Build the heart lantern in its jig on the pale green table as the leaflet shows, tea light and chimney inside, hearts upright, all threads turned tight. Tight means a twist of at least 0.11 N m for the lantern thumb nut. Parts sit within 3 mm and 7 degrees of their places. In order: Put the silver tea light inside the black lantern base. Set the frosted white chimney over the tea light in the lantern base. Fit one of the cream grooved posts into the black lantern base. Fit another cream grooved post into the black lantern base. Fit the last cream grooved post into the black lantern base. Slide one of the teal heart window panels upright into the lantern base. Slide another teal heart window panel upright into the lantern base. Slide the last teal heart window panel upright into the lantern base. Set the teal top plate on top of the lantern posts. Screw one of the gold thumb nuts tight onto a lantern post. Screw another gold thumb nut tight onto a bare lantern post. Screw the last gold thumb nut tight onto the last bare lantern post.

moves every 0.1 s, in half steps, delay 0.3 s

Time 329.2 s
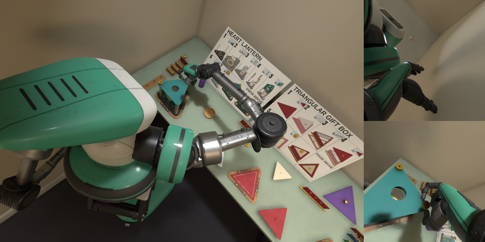C566 R527703393498600501442498581008t505530607i530563608m506544570r490540563l478540557e586638303 L397677355449447567439578515096t515512623i521394624m504394625r487393622l472396602e377688255

Rt509509497i495492497
hold
Ri496492496
Rt506509496
hold
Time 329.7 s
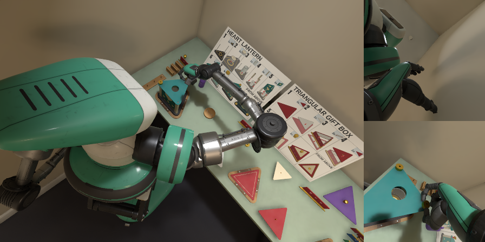C566 R527703392498600501442498581002t509534607i527558608m506544570r490540563l478540557e586638303 L397677355449446567439578515096t515512623i521394624m504394625r487393622l472396602e377688255

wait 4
Rt502508496i497494496
Rt498502498i500500499
Rt495497499i503505500
Rt497497499
Rt501496500i499506501
Rt507497500i494505500
Rt510497500i491504500
